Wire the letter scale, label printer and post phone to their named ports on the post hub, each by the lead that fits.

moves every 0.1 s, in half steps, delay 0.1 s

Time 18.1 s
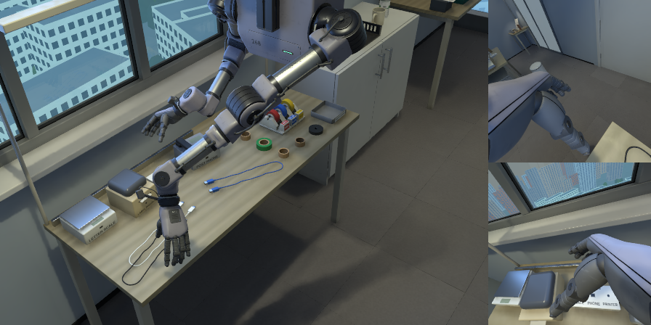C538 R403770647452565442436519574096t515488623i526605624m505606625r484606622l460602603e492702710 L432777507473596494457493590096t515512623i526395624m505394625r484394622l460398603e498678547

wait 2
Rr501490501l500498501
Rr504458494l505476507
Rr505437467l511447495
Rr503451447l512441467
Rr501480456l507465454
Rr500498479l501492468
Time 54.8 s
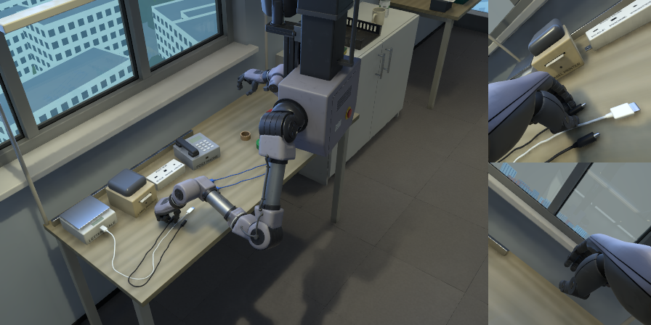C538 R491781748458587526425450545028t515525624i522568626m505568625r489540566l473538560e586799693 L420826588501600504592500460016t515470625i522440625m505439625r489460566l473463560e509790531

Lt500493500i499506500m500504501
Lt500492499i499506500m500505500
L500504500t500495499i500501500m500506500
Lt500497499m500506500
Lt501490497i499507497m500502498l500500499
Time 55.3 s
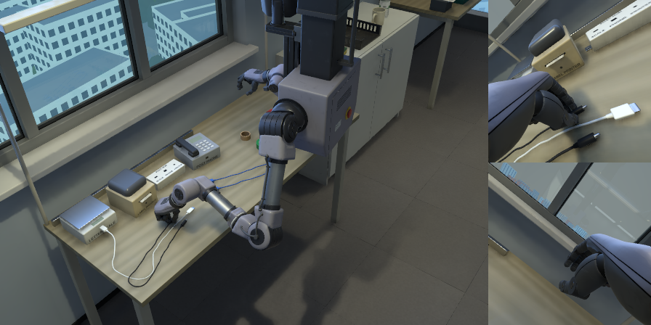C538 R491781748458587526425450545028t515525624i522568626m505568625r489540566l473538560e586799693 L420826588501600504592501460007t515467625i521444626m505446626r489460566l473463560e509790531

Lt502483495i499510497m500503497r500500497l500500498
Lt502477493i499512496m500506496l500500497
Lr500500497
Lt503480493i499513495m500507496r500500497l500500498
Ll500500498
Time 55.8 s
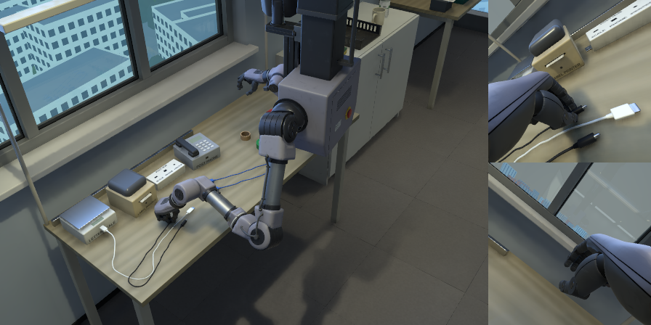C538 R491781748458587526425450545028t515525624i522568626m505568625r489540566l473538560e586799693 L420826588501600504592501460004t514465625i521445626m505446625r489460563l473463557e509790531

Lr500500497l500500498
hold
L500498500r500499497l500499498
L500488500500498500500
L501476498500490500500
L504466497498476499500m500506497r500499498l500499498
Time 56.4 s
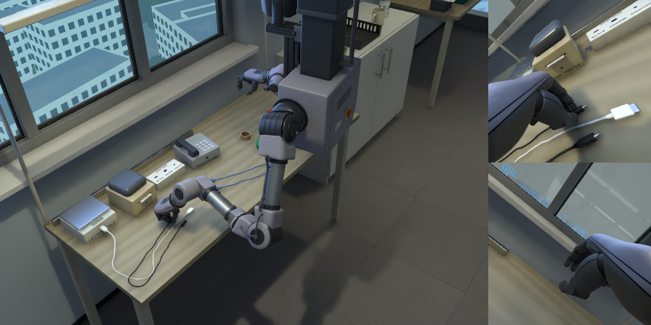C538 R491781748458587526425450545028t515525624i522568626m505568625r489540566l473538560e586799693 L420825588501600504592501461004t514465625i521445626m505446624r488459558l473462553e509790531

L506462496496458498500
L508466497496440498500
L509468496496424498500
L512476495496418498500r500499500l500499499
L512484495496416498500
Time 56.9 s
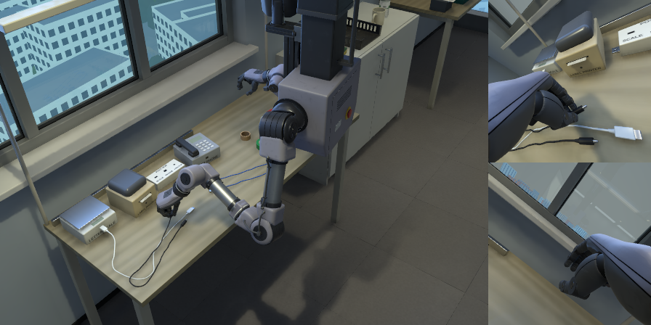C538 R491781748458587526425450545028t515525624i522568626m505568625r489540566l473538560e586799693 L422816587501600502600499503004t514465625i521445626m505446624r488458556l472461552e511797547

L510494494497418501500
L510502494498422504500
L510508494498428504500
L509510496497438505500
L506508496497450505500
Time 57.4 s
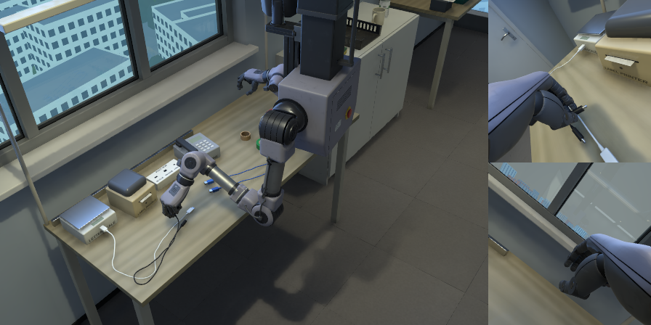C538 R491781748458587526425450545028t515525624i522568626m505568625r489540566l473538560e586799693 L424815585498600502573500569004t514465625i521445626m505446624r488457556l472460551e512802574

L505508498496464503500
L503504499497482501500
hold
L498500499
hold
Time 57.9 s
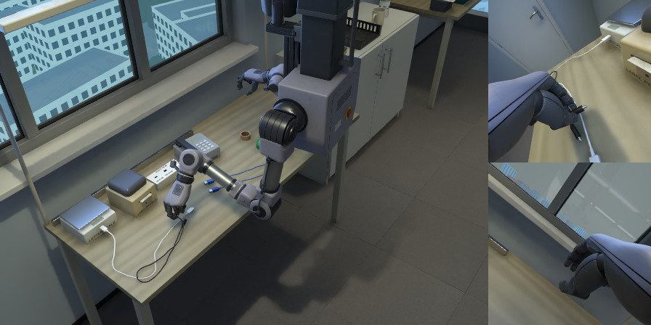C538 R491781748458587526425450545028t515525624i522568626m505568625r489540566l473538560e586799693 L425816585495600499551504586004t514465625i521445626m505446624r488457556l472460551e510802580

L493502505i499514495m500505498
L472504520501500498500
L449506535
L430508546
L428508549
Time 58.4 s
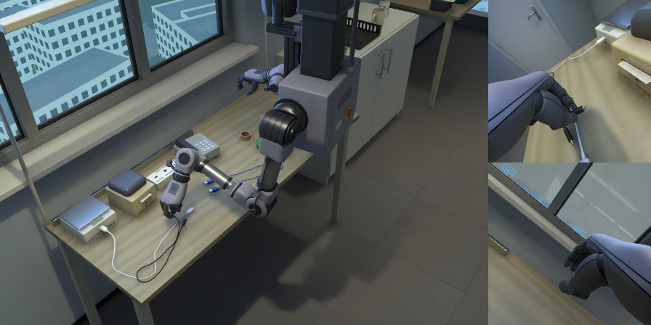C538 R491781748458587526425450545028t515525624i522568626m505568625r489540566l473538560e586799693 L420817588496600499551503586004t514465625i521445626m505446625r488457556l472460551e505801583

L435506546501500498500
L445504539
L459502529
L476500517
L489500508
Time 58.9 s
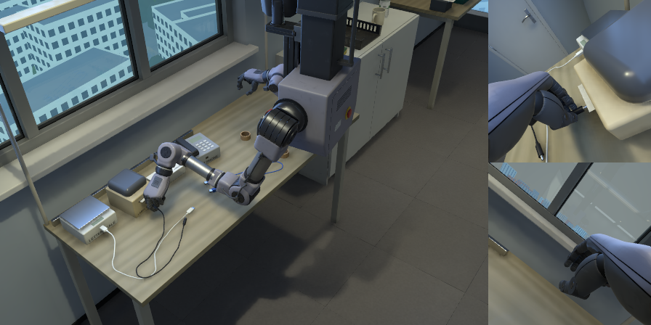C538 R491781748457587526425450545028t515525624i522568626m505568625r489540566l473538560e586799693 L404819599497600499551502586004t514465625i521445626m505446625r488457556l472460551e491795593

hold
hold
hold
hold
Lt505480493
L503500499
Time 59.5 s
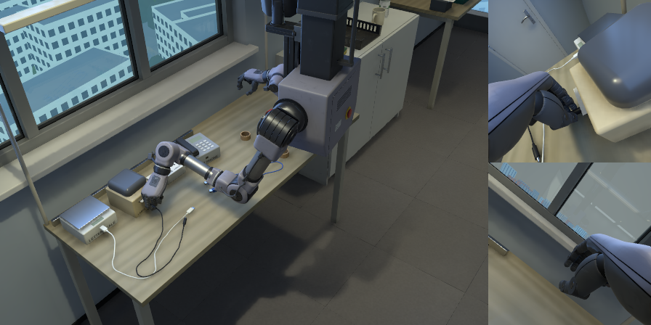C538 R491781748458587526425450545028t515525624i522568626m505568625r489540566l473538560e586799693 L402819600497600499551502586004t514465625i521445626m505446625r488457556l472460551e490794594

hold
hold
hold
L499500502
L496500504499500502500
L493500505
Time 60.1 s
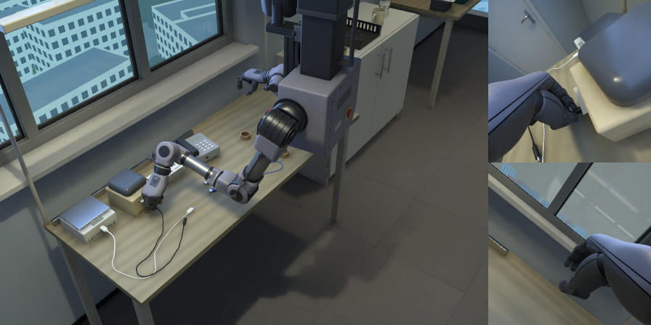C538 R491781748458587526425450545028t515525624i522568626m505568625r489540566l473538560e586799693 L402819600497600499551502586004t515465625i521445627m505446625r488457556l472460551e490795594

L491498504
L491498504
L491498504
L493500505
L492498507
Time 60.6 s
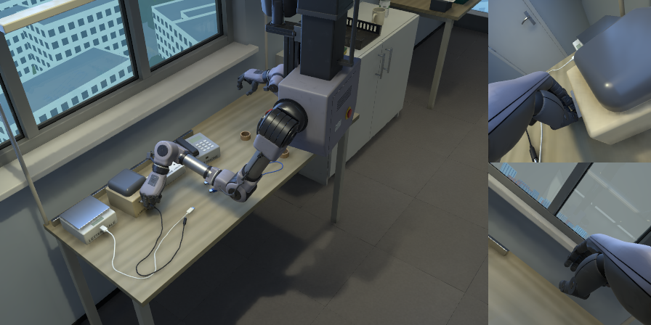C538 R491781748458587526425450545028t515525624i522568626m505568625r489540566l473538560e586799693 L401819601496600499551503586004t515465625i521445627m505447625r488457556l472460551e489794595

L491498509
L490498511
L490498511500500500500i499515494m500504498
L487496512
L487496513
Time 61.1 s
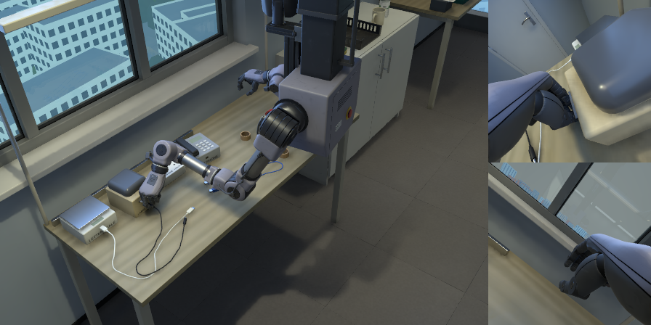C538 R492781747458587525425451545028t515525624i522568626m505568625r489540566l473538560e586799693 L400819602497600498551503586004t514464625i521445627m505446625r488457556l472460551e487793596

L487496512
hold
hold
L498500504
L503500499
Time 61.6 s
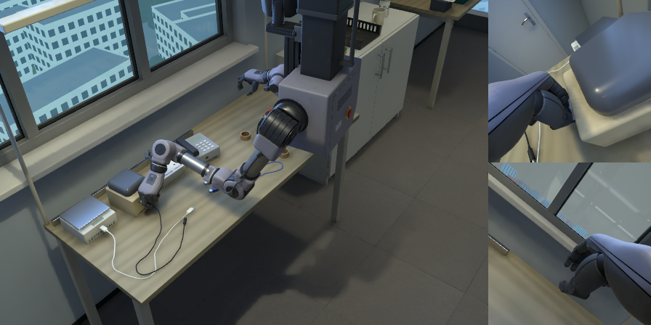C538 R491781748458587525425451545028t515525624i522568626m505568625r489540566l473538560e586799693 L399818603497600498551503586004t514464625i521445627m505446625r488457556l472460551e486792597

L503500499
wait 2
Lt502490497i499508497m500502499
Lt499500500i500499500m500500501
Lt500501500m500499500
hold
Lt500501500i500500499m500499500
Li500499500m500499500
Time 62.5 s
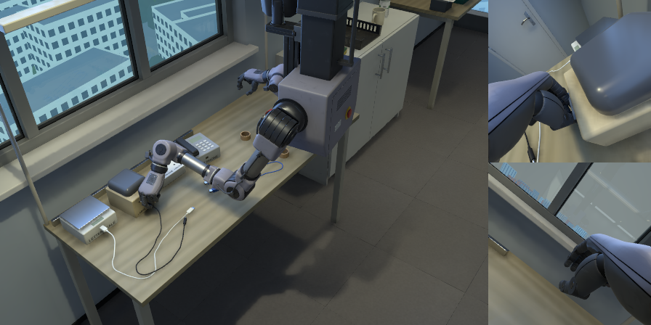C538 R491781748458587526425450545028t515525624i522568626m505568625r489540566l473538560e586799693 L399818603496600499551503586007t515466625i521443627m505445625r488457556l472460551e487793596

Lt500504500i500495500m500495500
Lt500506499i501491499m500490500r500502505l500501504
Lt500508499i501491499m500489500r500503506
Li501493499m500492500r500502507l500501504
Lt500503500r500501505l500501504
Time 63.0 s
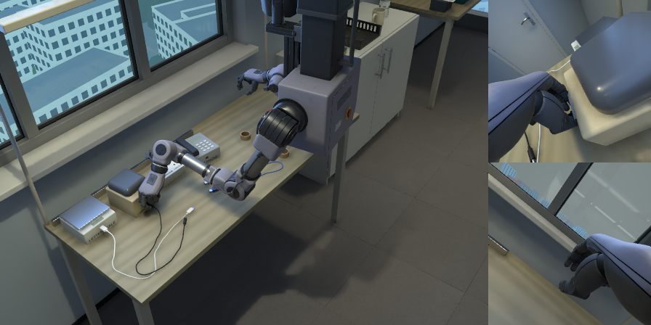C538 R491781748458587526425450545028t515525624i522568626m505568625r489540566l473538560e586799693 L399818603496600499551503586022t515472625i522435626m505435625r489459560l473461554e487793596

Li500499500l500501504
Lr500500502l500501503
hold
L500498500l500500501
L501496498
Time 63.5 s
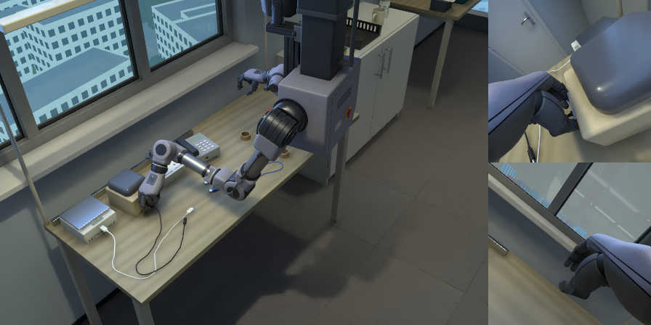C538 R491781748458587526425450545028t515525624i522568626m505568625r489540566l473538560e586799693 L399818603496600499551503586029t514475625i522431626m505432625r489460566l473462559e487793596

L504486497
L510472494
L521460488500506500500i500499500m500499500
L535454484501516498500
L545462482503532499500
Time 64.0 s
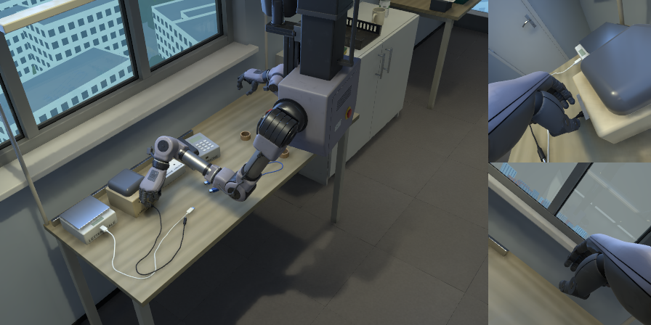C538 R491781748457587526425450545028t515525624i522568626m505568625r489540566l473538560e586799693 L402812601496600499554503584029t515475625i522431626m505431625r489460566l473462559e488793595

L553476484504552500500
L555490487503570499500
L558500491503580499500
L555506494502584501500
L553510493504586502500
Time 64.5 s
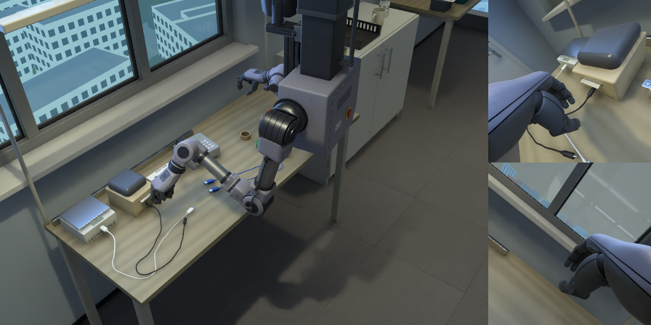C538 R491781748458587525425451545028t515525624i522568626m505568625r489540566l473538560e586799693 L417808598497600504591501542030t515475625i522430626m505431625r489460566l473462559e504800584

L551514492504586502500
L548516493505582503500
L543520495506578501500
L538520495507568499500
L533518496508558497500
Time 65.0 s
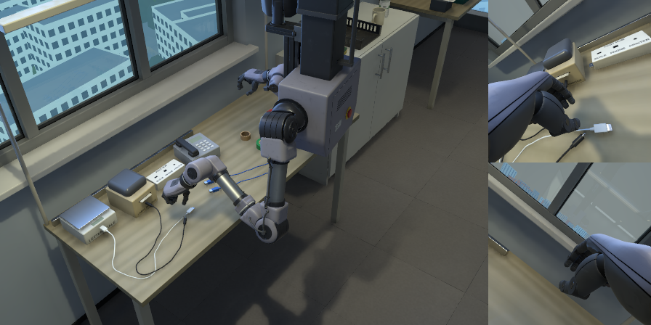C538 R491781748458587525425451545028t515525624i522568626m505568625r489540566l473538560e586799693 L429811596499600507595503469030t515475625i522430626m505431625r489460566l473462559e515798547

L526514497508544497500
L514510498508528497500
L505506498505512498500
hold
hold
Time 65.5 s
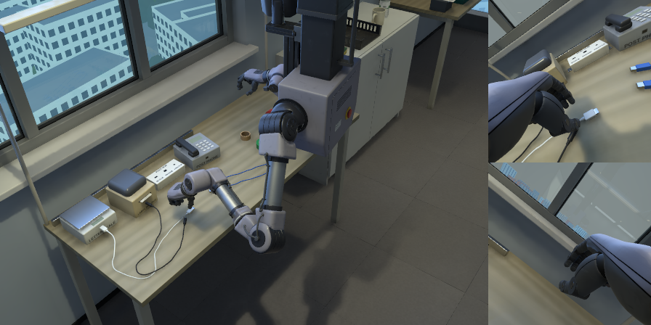C538 R491781748458587525425450545028t515525624i522568626m505568625r489540566l473538560e586799693 L434814596503599512582504443030t515475625i522430626m505431625r489460566l473462559e510782519

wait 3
L498500499
hold
L498500499
hold
hold
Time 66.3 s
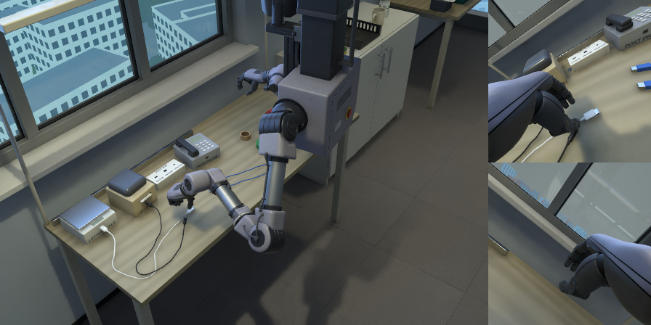C538 R491781748458587526425450545028t515525624i522568626m505568625r489540566l473538560e586799693 L434814596503599512583504444030t515475625i522430626m505431625r489460566l473462559e510781519

L504518509t500498500i500502500m500501500
L509536518t501496500
L514544525499500497500t501491498i500505499m500504499r500500499l500500499
L513544520t501500500i500501500m500502500r500500501l500501500
L506536510t500503500r500500501
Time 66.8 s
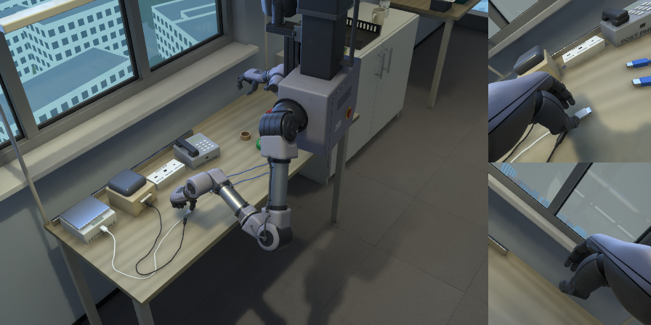C538 R491781748458587526425450545028t515525624i522568626m505568625r489540566l473538560e586799693 L436821600504599512583503444021t515469624i522434625m505433625r489460565l473462559e516790529

L502526501l500500501
L501514498
L500506500
hold
hold
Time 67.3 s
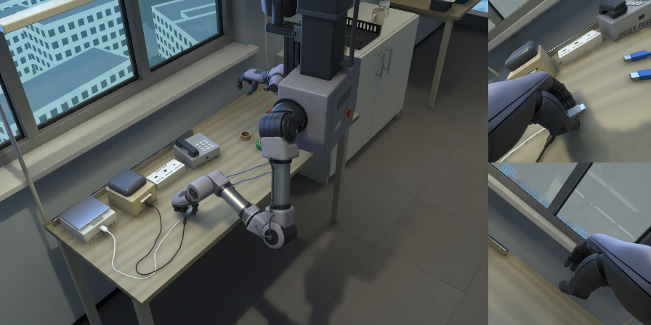C538 R491781748458587526425450545028t515525624i522568626m505568625r489540566l473538560e586799693 L437826600504599512583503444025t515474624i522433626m505433625r489460566l473463560e521793535

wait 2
L500502500
L500506500
L500510500
hold
Lt500497501i500504500m500502501
L503506499t500496501i499506500m500504501
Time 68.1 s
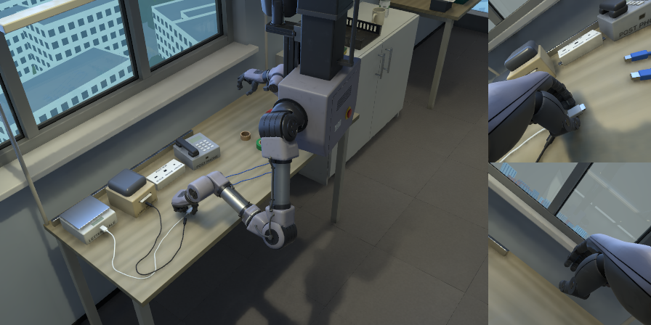C538 R491781748458587526425450545028t515525624i522568626m505568625r489540566l473538560e586799693 L436826600504599512583503444026t515474624i522433626m505434625r489460566l473463560e521793536

L503506499t500495500i499506500m500505500
Lt500493500i499506500m500506500
L500506500t500492499i499506500m500506500
L500504500t500492499i499507499m500505500
Lt500496499i500502499m500501500
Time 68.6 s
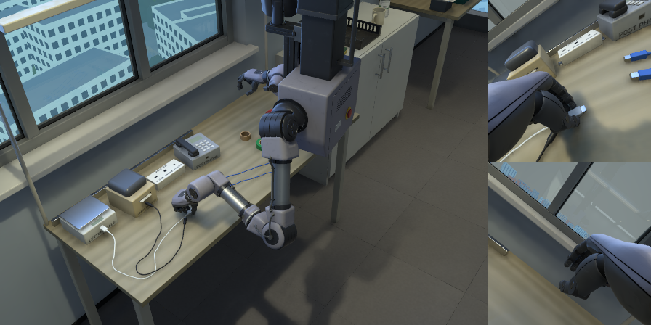C538 R491781748458587526425450545028t515525624i522568626m505568625r489540566l473538560e586799693 L436826600504599512583503444014t515471625i521442626m505441626r489460566l473463560e520793535

Lt500489497i500505498m500503498r500500499l500500499
Lt501482494i499508497m500506497r500500497l500500497
Lt502477493i499511496m500509496
Lt502479493r500500497l500500497
Lr500500497
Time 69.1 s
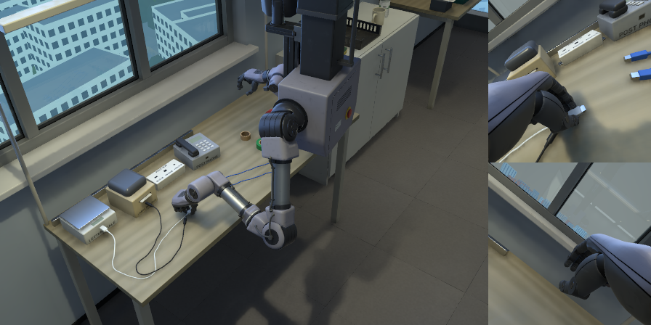C538 R491781748458587526425450545028t515525624i522568626m505568625r489540566l473538560e586799693 L437826600504599512583503444012t515469625i521442626m505442625r489460564l473462557e521793535

Lr500500497l500500498
Lr500500497l500500498
hold
L500494500500502500500r500499497l500499498
L499484502499504502500
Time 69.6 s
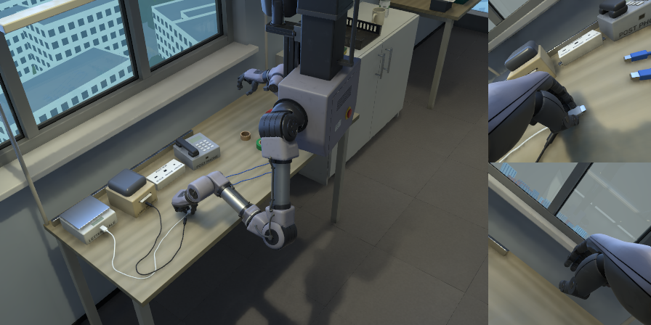C538 R491781748458587526425450545028t515525624i522568626m505568625r489540566l473538560e586799693 L437826600504599512583503444012t515469625i521442626m505442625r489460559l473462554e521793535

L494472508500512504500
L490462515499526511500r500499499l500499498
L481458524498542517500
L477456533496558525500
L473456540497566532500t503480493r500499499l500499499
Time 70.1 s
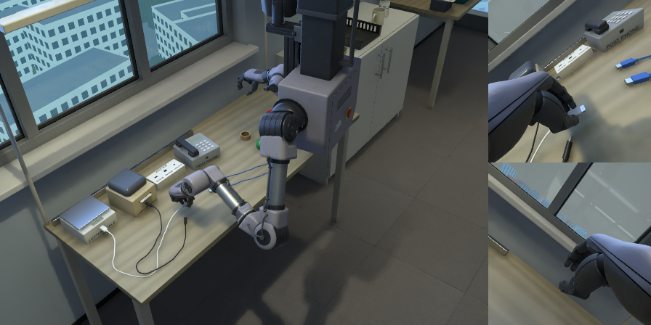C538 R491781748458587526425450545028t515525624i522568626m505568625r489540566l473538560e586799693 L434818604497599510566509426012t515469625i521442626m505442625r488458557l472461551e514791532

L470454543501570538500
L470460541504566545500
L471462539506564550500
L470466541509560554500
L470470543512556557500
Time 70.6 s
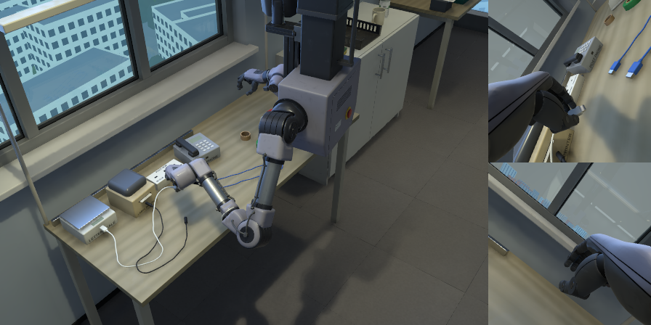C538 R491781748458587526425450545028t515525624i522568626m505568625r489540566l473538560e586799693 L425806615467592522504525403012t516469625i521442626m505442625r488457556l472460550e500787530

L468474542513552563500
L469480540514546565500
L470486538515538568500
L470490538518532567500
L472494538517526564500
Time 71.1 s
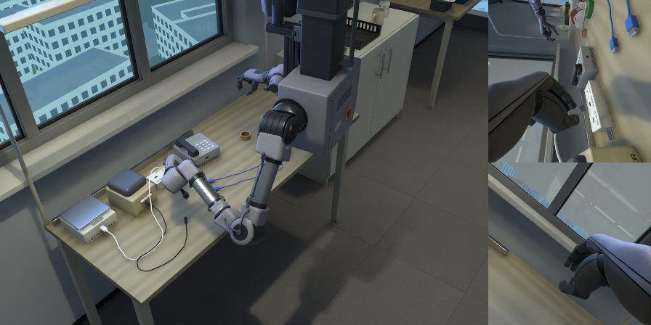C538 R491781748458587526425450545028t515525624i522568626m505568625r489540566l473538560e586799693 L415799628437558552450522416012t516469625i521442626m505442625r488457556l472460550e494787533

L474494534513518558500
L477496529512512548500
L482498522510508538500
L488500514507506526500
L496500504503502513500
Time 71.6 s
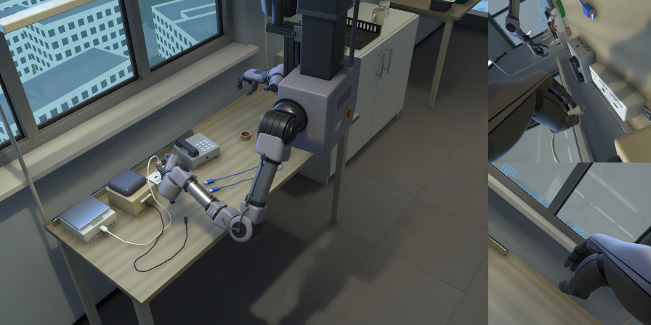C538 R491781748458587526425450545028t515525624i522568626m505568625r489540566l473538560e586799693 L409797636427520566434504425012t516469625i521442626m505442625r488457556l472460550e493790540

hold
L500500500
hold
L496510503t503472489i499516493m500513494l500500501
L492526507499502502500t503467486i498519492m500515492
L485540513498502504500t503466485
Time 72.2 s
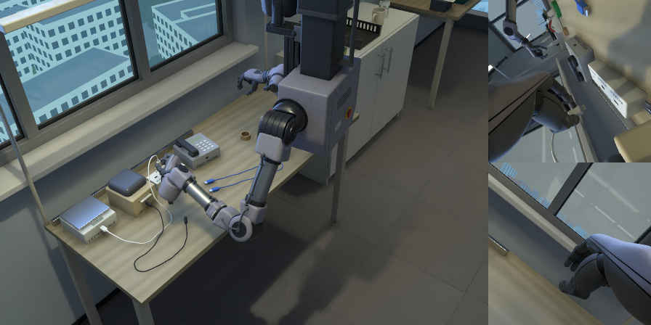C538 R491781748458587526425450545028t515525624i522568626m505568625r489540566l473538560e586799693 L408797636427517566433503426011t516469625i521442626m505442625r488457556l472460551e493791541

L478548518496502503500t504466485
L477546520497502501500l500500499
L477538520499502502500
L481528515
L485520513
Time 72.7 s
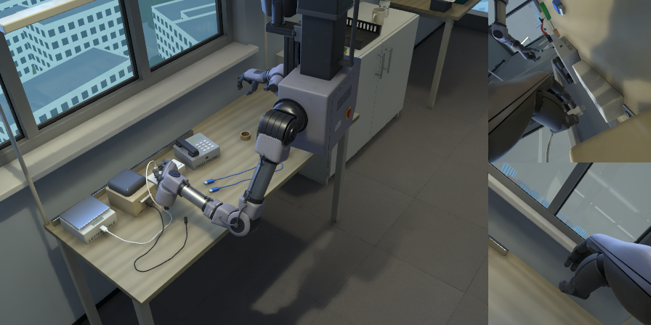C538 R491781748458587526425450545028t515525624i522568626m505568625r489540566l473538560e586799693 L403808641428516568432500427011t515468625i521443626m505442625r488457556l472460551e491794551

L492512507
L496506503
hold
hold
hold
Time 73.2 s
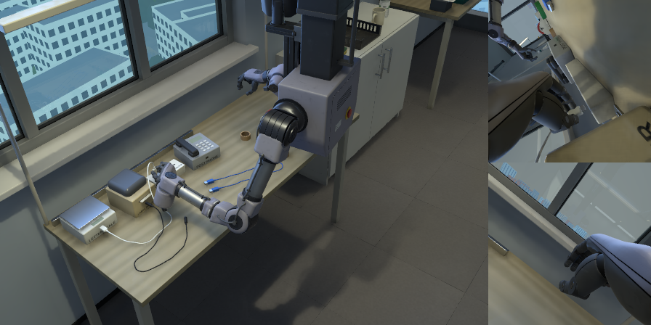C538 R491781748458587526425450545028t515525624i522568626m505568625r489540566l473538560e586799693 L401811643428516568432500427011t515468625i521443626m505442625r488457556l472460550e489794555

hold
L498504499499498497500
L498508499
L500510500501500498500
L500508500
L500508500
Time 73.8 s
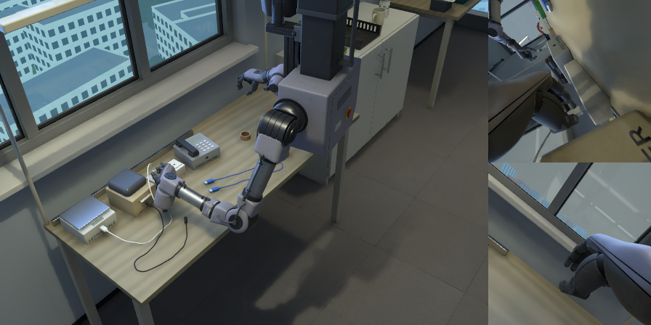C538 R491781748458587526425450545028t515525624i522568626m505568625r489540566l473538560e586799693 L401813643428517567432501427011t515468625i521443626m505442625r488457556l472460550e489794555

L501510498501500498500
L501510498
L500512496502500496500
L500514496
L500518496501500498500
